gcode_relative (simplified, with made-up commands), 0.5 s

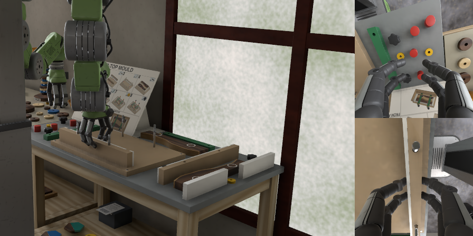R 276 27 840, 0 0 -100, -100 0 0, 22, tips 18 -18 146, 18 20 146, -18 20 146, -18 -18 146. L 381 431 892, 0 -1 -100, 26 97 -1, 34, tips 18 25 146, 18 -25 147, -18 -25 147, -18 25 147. Base. Camera -691 -1241 1333, 71 66 -24, 68 -73 4

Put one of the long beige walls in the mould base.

T1 G91 G1 X0.2 Y-0.2 Z10.8 A0.0 B0.1 C0.2 S28.6
T1 M100 (thumb) 0.0 -23.3 8.6
T1 M100 (index) 0.0 32.0 13.4
T1 M100 (middle) 0.0 31.8 13.4
T1 M100 (ring) 0.0 -29.6 13.5
T2 G91 G1 X0.0 Y0.0 Z0.0 A0.0 B0.0 C0.0 S34.2
